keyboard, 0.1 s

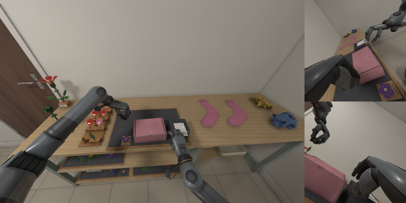R 108 529 343, -17 61 77, -3 -79 61, 27, tips 17 24 124, 25 67 125, 6 68 125, -14 67 121. L -174 481 448, 9 99 -9, -95 6 -30, 0, tips 16 -40 124, 24 -51 125, 6 -51 124, -13 -52 121. Base. Camera 638, 0 61 79, 100 0 0

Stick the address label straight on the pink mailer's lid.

R> d13 f1 s4 i4 e1 x6
